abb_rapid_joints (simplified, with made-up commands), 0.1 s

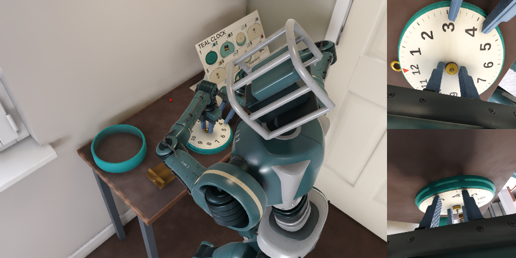R joints 74 85 -99 118 -67 45 117, 357 -264 37, 13 61 -78, -98 21 0, 40. L joints 67 -18 -79 68 64 -97 165, 376 -177 39, -1 0 -100, -99 12 1, 29. Torso joints 334. Base. Camera -155 643 1093, 40 -55 -74, -81 -58 -1
T_ROB_R: MoveAbsJ [74.3,85.3,-99.2,118.1,-66.7,44.8,116.6], v10, fine, tool0;
T_ROB_R: g_MoveTo 39.7;
T_ROB_L: MoveAbsJ [67.1,-17.6,-79.2,67.9,63.6,-97.2,165.0], v10, fine, tool0;
T_ROB_L: g_MoveTo 29.1;
Set_torso [334.2];
Set_base [0.0,0.0,0.0];

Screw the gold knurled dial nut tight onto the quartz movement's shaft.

T_ROB_R: MoveAbsJ [74.1,85.0,-99.5,117.9,-67.3,44.6,116.8], v30, fine, tool0;
T_ROB_R: g_MoveTo 39.8;
T_ROB_L: MoveAbsJ [66.8,-17.7,-79.0,67.9,63.2,-97.3,167.2], v20, fine, tool0;
Set_base [-0.1,-0.2,0.0];
